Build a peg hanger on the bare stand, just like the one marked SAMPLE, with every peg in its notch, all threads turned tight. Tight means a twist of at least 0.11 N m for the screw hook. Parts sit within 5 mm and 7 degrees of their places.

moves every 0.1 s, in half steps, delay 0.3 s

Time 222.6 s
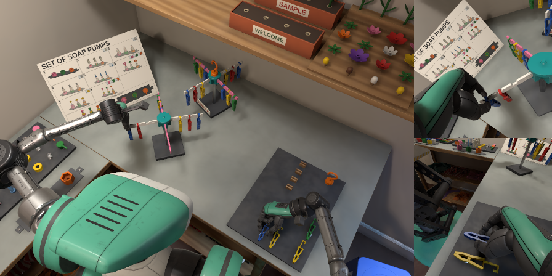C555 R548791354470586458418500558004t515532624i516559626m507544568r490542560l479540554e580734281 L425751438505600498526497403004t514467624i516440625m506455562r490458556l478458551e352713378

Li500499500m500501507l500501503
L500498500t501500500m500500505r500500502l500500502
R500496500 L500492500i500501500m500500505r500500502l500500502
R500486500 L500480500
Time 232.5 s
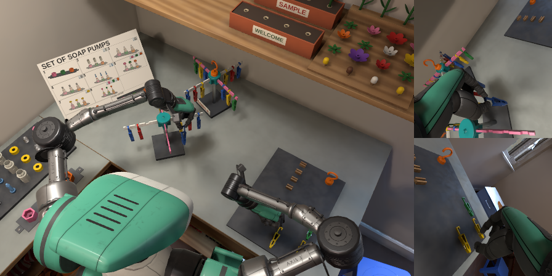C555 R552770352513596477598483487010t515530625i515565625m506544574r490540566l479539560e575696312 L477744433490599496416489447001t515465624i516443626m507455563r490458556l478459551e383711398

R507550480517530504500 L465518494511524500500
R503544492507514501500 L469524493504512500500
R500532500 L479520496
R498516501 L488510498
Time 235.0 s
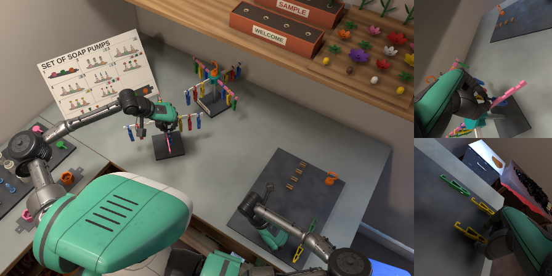C555 R555791344500600499583499444010t515530625i515565625m506544574r490540566l479539560e581711298 L464749432498599515403502476001t515465624i516443626m507455563r490458556l478459551e365717389

hold
hold
hold
Rt500506500i500495500 L499500498503498501500
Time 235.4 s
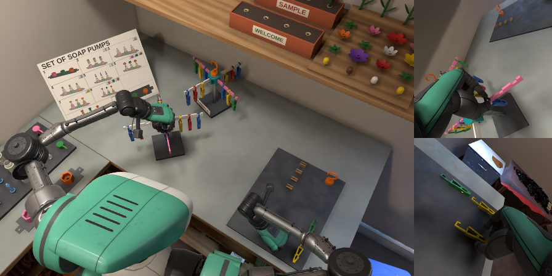C555 R555791344500600499583499444010t515530625i515565625m506544574r490540566l479539560e581711298 L461750431499599515403503476001t515465624i516443626m507455563r490458556l478459551e362718388

L499502496504496500500
Rt500506500i501495500 L500506496504496499500
Rt500506500i501495500 L500510496504498499500
Rt500504499i500496499 L501510497
Rt501508497i501492497m500500498r500500498l500500498 L500506500
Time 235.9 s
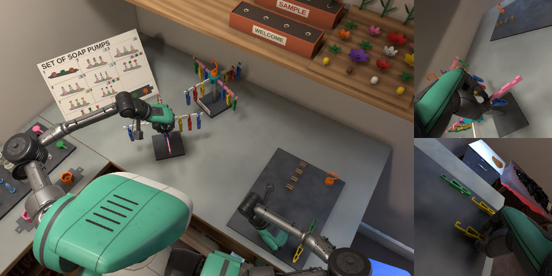C555 R555791344500600499583499444003t515534625i515561626m506544574r490540566l479539560e581711298 L461750431499599517403503474001t515465624i516443626m507455563r490458556l478459551e362718387

Rt501512495i502488495m500500497r500500497
Ri502489496l501500497 L500500500
Rt501512496i502489497m500500497r500500497
Rm500500497r500500497l501500497
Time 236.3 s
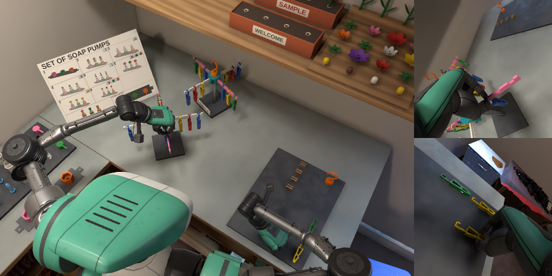C555 R555791344500600499583499444002t515535625i516560625m506544573r490540565l479539559e581711298 L461752431499598518404504474001t515465624i516443626m507455563r490458556l478459551e361718387

Rm500500497 Lt501491498i501509497
Rm500500497r500500497l500500498 Lt500497499i500503499
Rm500500497l500500498 Lt500501500i500499500
Rm500500497r500500497l500500498 Lt500501500
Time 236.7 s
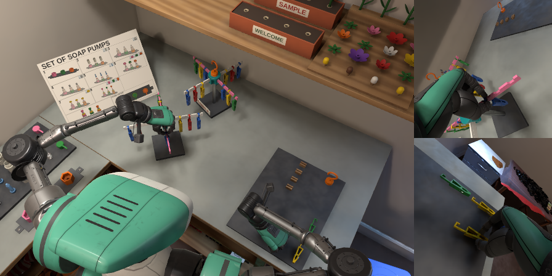C555 R555791344500600499583499444001t515536624i516560626m506544570r490540562l479539556e581711298 L461752431499598518404504474001t515465624i516443626m507455563r490458556l478459551e361718387

Lt500502500i500498500
Rm500500497r499501498l500501498 L500500500t500502500i499498500
Lt500505500i499493500m500500502r500501501l500501501
Lt500504500i499494500m500499504r500503503l501502503
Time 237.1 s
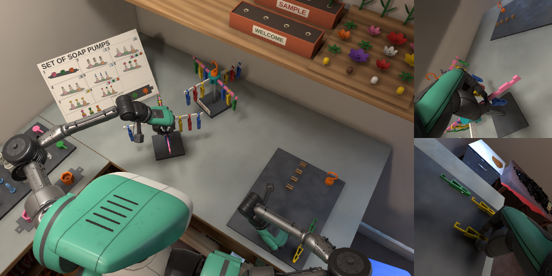C555 R555791344500600499583499444001t515536624i516559626m506544566r491540558l479539553e581711298 L461752431499598518404504474003t515467624i516442626m507455563r490458556l478459551e361718387

Rt502511497m500501498r500501499l500501499 Lt500502500m500500505r500502506l500502505
Li500499500m499501507
L500498500r500500503
R500496500r500502499l500501500 L500492500m500500502r500500502l501500502
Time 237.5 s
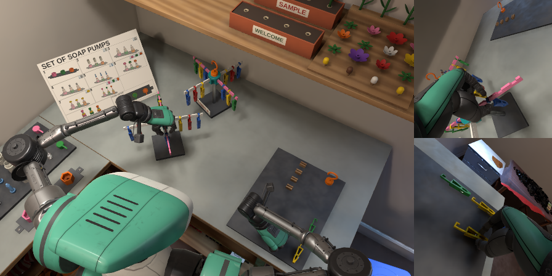C555 R555791344500600499583499444001t515536624i516559626m506544564r490541557l479540552e581711298 L461752431499598518404504474011t515471624i515436626m507455566r490460558l479460553e361718387

R500488500 L499482498500498500500m500500502r500500502
R498470501 L501464497m500500502r500500502l501500502
R496452501501498502500 L504450499496496501500r500500502l500500502
R484436515504490509500 L512448497482486503500m500500502r500500502
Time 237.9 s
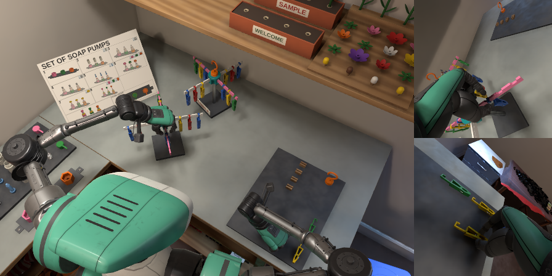C555 R555790344500600499583499444002t515536624i516559626m506545562r490542556l478542551e581711298 L461751431499598518404504474010t515471624i515435626m506456571r490460563l479461557e361718387

R471430529509480516500 L523456497467474503500
R449432550515468526500 L533468497451462502500l500500501
R434438567519460536500e494472502 L537476496441454504500e565476532
R423442578521454541500 L539482495437450504500e565476528
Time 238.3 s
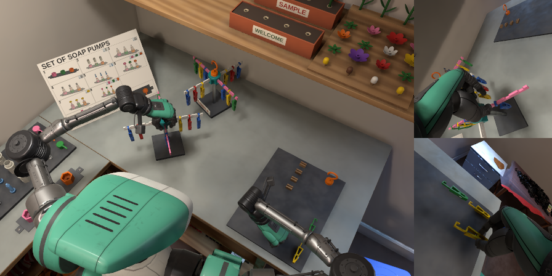C555 R553780346496600501585504448002t515536624i516559626m506545562r490543556l478542551e581710295 L463742430497600509406500467010t515471624i515435626m506456573r490460565l479461559e364716389

R422442579521452543500 L539482495437450504500
R420442579521452543500 L538482493437450504500
R420446581522452545500 L536486492437450504500
R421446583524452544500 L536488494437450504500
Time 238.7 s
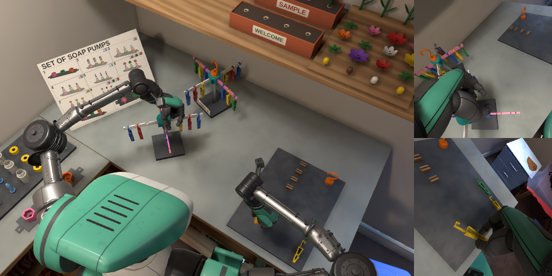C555 R538768360471595509592531475002t515536624i516559626m506545562r490543556l478542551e580704295 L470737428499595468421479442010t515471624i515435626m506456574r490460566l478461560e377711395

R421446583524452544500 L536488492437450504500
R419446584522452545500 L537488490439452503500
R419446584522454545500e488496550 L533490487443454503500e517506504
R421448583523456542500e487502555 L528500478457466504500
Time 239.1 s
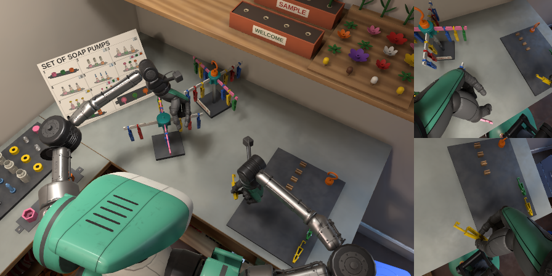C555 R521756376441580507581558511002t515536624i516559626m506545562r490543556l478542551e579702300 L479734425515571432444449435010t515471624i515435626m506456574r490460566l478461560e387711399

R427452576523458541500e483508561 L521506472473480502500
R445464556516470530500 L516508474489490500500
R468480534510482520500 L509508484
R486492514 L503504492500500500500
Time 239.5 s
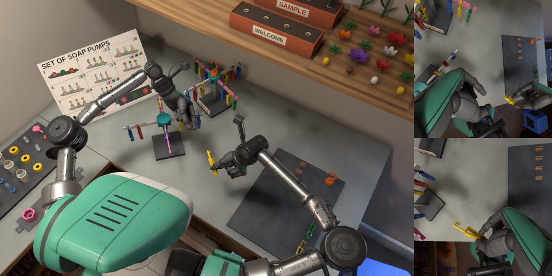C555 R504744392420559495552574543002t515536624i516559626m506545562r490543556l478542551e577701310 L486732421535545417463426444010t515471624i515435626m506456574r490460566l478461560e392712400

R496498506
hold
hold
hold
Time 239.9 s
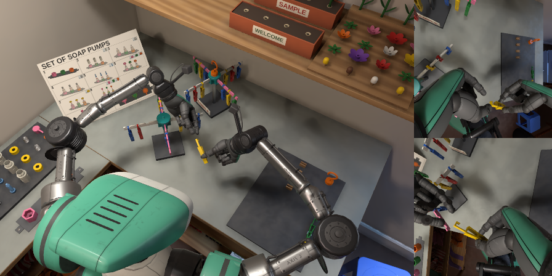C555 R498740398414550488537576553002t515536624i516559626m506545562r490543556l478542551e575702317 L488733418537542417465424446010t515471624i515435626m506456574r490460566l478461560e391713400

hold
R501500497
hold
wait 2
L500500494501498502500
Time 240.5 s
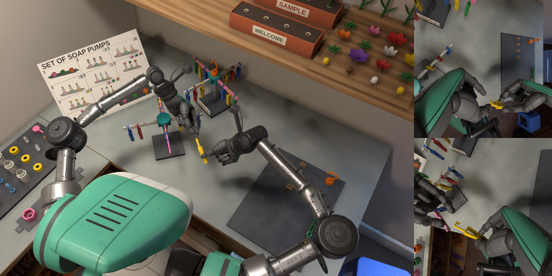C555 R498740399414550488537576553002t515536624i516559626m506545562r490543556l478542551e575703317 L488733418537542417465424446010t515471624i515435626m506456574r490460566l478461560e391713400

L500500489501496504500
L502502482500494504500
L504506479500492506500
L506508478
L508506482
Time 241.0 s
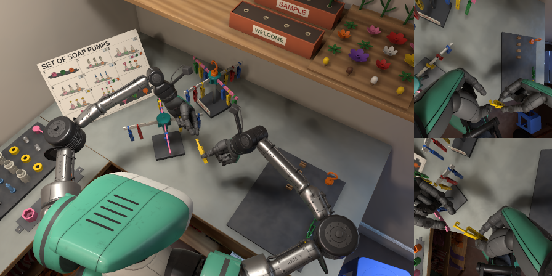C555 R498740399414550488537576553002t515536624i516559626m506545562r490543556l478542551e575703317 L488733417537543418466424445010t515471624i515435626m506456574r490460566l478461560e390713400

L506506487
L503504492
hold
hold
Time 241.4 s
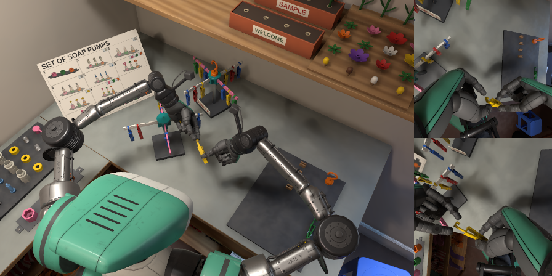C555 R498740398414550488537576553002t515536624i516559626m506545562r490543556l478542551e575703317 L489734413539544419470423444010t515471624i515435626m506456574r490460566l478461560e389713399

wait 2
Rt503511497 L501496502
L499496503
L499496503
hold
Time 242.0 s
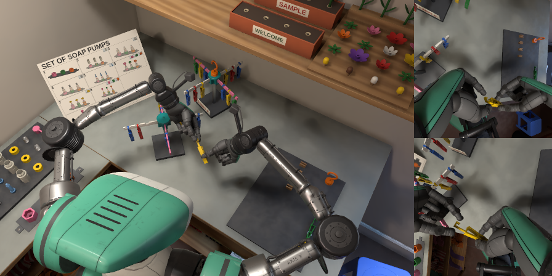C555 R498740398414550488537576553002t515536624i516559626m506545562r490543556l478542551e575703317 L489735413539544419470423444010t515471624i515435626m506456574r490460566l478461560e389714399

hold
hold
Lt500495500i500507500
hold
Lt500495500i501507500
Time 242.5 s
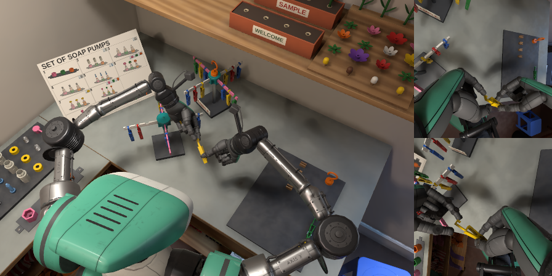C555 R498740398414550488537576553002t517536625i516559626m506545562r490543556l478542551e575703317 L489734413539544419470423444010t515471624i515435626m506456574r490460566l478461560e389713399

Lt500495500i500503499
Lt500495500i500501499
Lt500498499i501505499
Lt501495498i502510498m500500499r500500499l501500499
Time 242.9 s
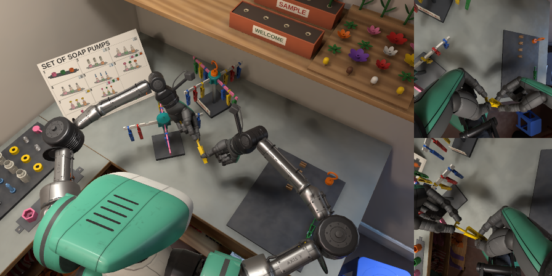C555 R498740398414550488537576553002t516535625i516559626m506545562r490543556l478542551e575703317 L489734413539544419470423444002t515466625i516441626m506456574r490460566l478461560e389713399

Lt501491497i502515496m500500497r500500497l501500497
Lt501489496i502514495
Lt501487496i502513495m500500497r500500497l501500497
Lm500500497r500500497l501500497
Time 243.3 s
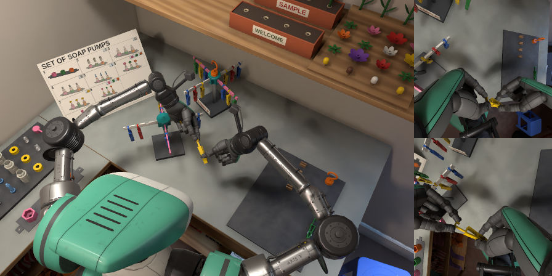C555 R498740398414550488537576553002t516535625i516559626m506545562r490543556l478542551e575703317 L489734413539544419470423444001t515465624i516443626m506456574r490460565l479461559e389713399

Li502512496m500500497
Lm500500497r500500497l500500498
Rt501506498i501494498 Lt502488496m500500497r500500497l500500498
Rt501500500i500499500
